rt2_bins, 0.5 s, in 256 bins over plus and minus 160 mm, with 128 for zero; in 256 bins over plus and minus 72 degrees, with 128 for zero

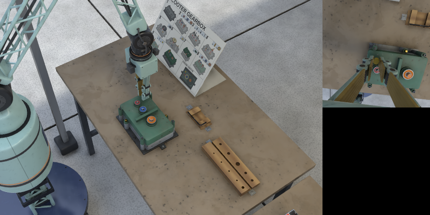R 577 -141 128, 0 -1 -100, 0 -100 1, 18. Camera 7 -1146 1547, 33 50 -80, 84 -55 0

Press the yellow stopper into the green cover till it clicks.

0 129 128 122 128 128 128 254
